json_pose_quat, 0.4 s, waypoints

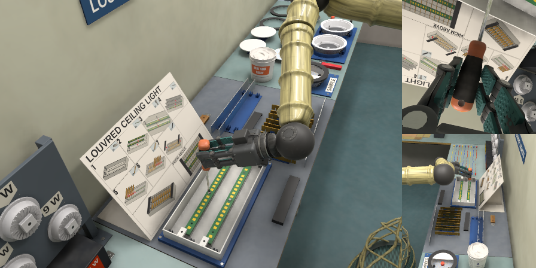R 757 161 189, 92 2 -40, -3 100 0, 32. Camera 515 742 812, 31 -69 -66, -94 -34 -8
{"arm": {"position": [0.757, 0.161, 0.189], "rotation": [0.550, -0.011, 0.835, 0.007], "gripper": 0.032}}

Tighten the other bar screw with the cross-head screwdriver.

{"arm": {"position": [0.736, 0.155, 0.197], "rotation": [0.534, -0.211, 0.806, 0.143], "gripper": 0.000}}
